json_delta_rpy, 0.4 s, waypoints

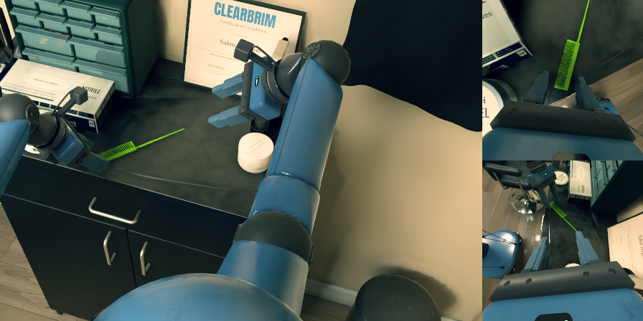R 692 -52 210, 3 73 -68, 95 20 26, 50. L 647 197 24, 43 -30 -85, -58 -82 0, 51. Camera 14 -237 935, 61 12 -78, 28 -96 6

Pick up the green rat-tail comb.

{"right": {"position": {"x": -0.3, "y": 0.0, "z": 0.2}}, "left": {"position": {"x": 2.5, "y": -1.7, "z": -7.2}, "rotation": {"roll": 0.0, "pitch": -0.1, "yaw": 0.0}}}
